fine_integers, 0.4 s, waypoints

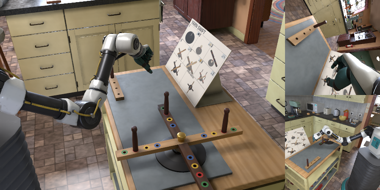R 621 -440 194, 27 -47 -84, 87 49 0, 20, tips 15 23 124, 15 71 125, 6 44 74, -10 40 66, -21 39 59. Base. Camera -501 -855 841, 78 31 -55, 35 -94 -3
62082,-44023,19358,13206,22592,-3849,1969,1494,2255,12378,1540,7085,12509,643,4363,7410,-1002,4019,6597,-2126,3915,5923,0,0,0

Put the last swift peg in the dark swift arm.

69110,-30252,17682,9721,24024,-2853,1937,1539,2298,12386,1504,7112,12506,640,4374,7432,-1008,4085,6589,-2093,3921,5932,0,-16,5
